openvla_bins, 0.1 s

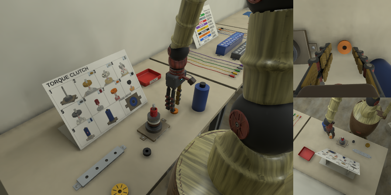R 134 32 929, 2 80 60, 65 -47 60, 50. Base. Camera 638, -2 -80 -60

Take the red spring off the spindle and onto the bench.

122 120 113 128 128 128 100 128 128 128
